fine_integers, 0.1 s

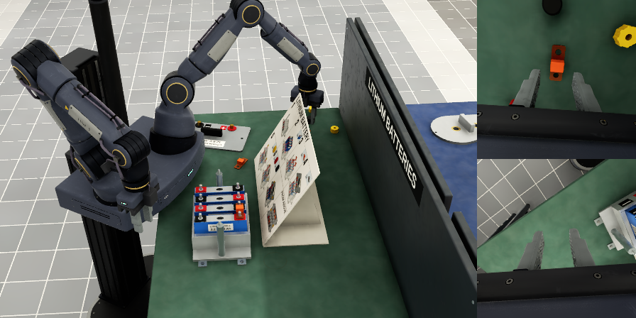R 305 -339 1095, 0 0 -100, -4 100 0, 33. L 386 530 919, -1 0 -100, 100 5 -1, 42. Base. Camera 1038 -1144 2071, -39 70 -60, 88 47 -3
30476,-33887,109529,605,-31397,36,3339,38564,52976,91876,-21645,-22728,82,4222,0,0,0

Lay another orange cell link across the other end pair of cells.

30465,-33894,109532,604,-31393,42,3339,38630,52940,91233,-21646,-22722,10,4223,0,2,0
